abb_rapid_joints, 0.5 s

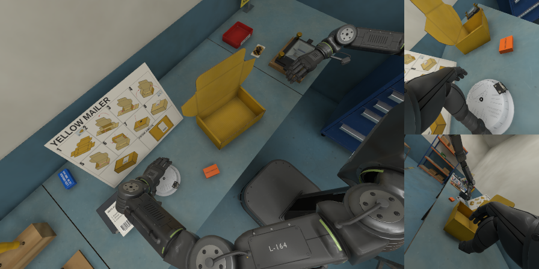R joints 11 66 -23 118 116 -50 -62, 398 -176 166, 9 43 -90, 19 88 44, 50, tips 12 8 104, 18 70 105, 3 71 105, -10 70 103, -23 73 92. L joints 60 66 -79 56 129 -66 -93, 495 467 63, 0 0 -100, -40 92 1, 81, tips 13 27 93, 18 -105 94, 3 -106 95, -10 -106 92, -24 -100 76. Torso joints 734. Base. Camera 287 425 800, 29 -24 -93, -69 -72 -3
T_ROB_R: MoveAbsJ [11.0,66.3,-23.4,118.4,116.4,-50.2,-62.1], vmax, fine, tool0;
T_ROB_R: g_MoveTo 49.6;
T_ROB_R: Set_thumb [12.3,8.4,104.4];
T_ROB_R: Set_index [18.0,70.4,105.4];
T_ROB_R: Set_middle [3.4,70.8,105.2];
T_ROB_R: Set_ring [-10.1,70.4,102.6];
T_ROB_R: Set_little [-22.7,72.9,92.0];
T_ROB_L: MoveAbsJ [60.2,65.9,-79.4,55.8,129.2,-66.2,-92.9], vmax, fine, tool0;
T_ROB_L: g_MoveTo 80.6;
T_ROB_L: Set_thumb [12.7,26.7,93.3];
T_ROB_L: Set_index [17.7,-105.0,93.9];
T_ROB_L: Set_middle [3.5,-105.5,94.9];
T_ROB_L: Set_ring [-10.3,-106.4,92.0];
T_ROB_L: Set_little [-24.4,-100.3,75.5];
Set_torso [734.1];
Set_base [0.0,0.0,0.0];

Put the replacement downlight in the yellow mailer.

T_ROB_R: g_MoveTo 49.2;
T_ROB_R: Set_ring [-10.1,70.6,102.6];
T_ROB_L: MoveAbsJ [54.3,59.2,-77.5,45.4,131.2,-65.1,-100.3], vmax, fine, tool0;
T_ROB_L: Set_thumb [12.6,26.3,93.0];
T_ROB_L: Set_index [17.7,-105.2,93.8];
T_ROB_L: Set_middle [3.5,-105.7,94.8];
T_ROB_L: Set_ring [-10.4,-106.4,92.1];
T_ROB_L: Set_little [-24.9,-101.4,73.4];
Set_base [0.0,-0.1,0.0];
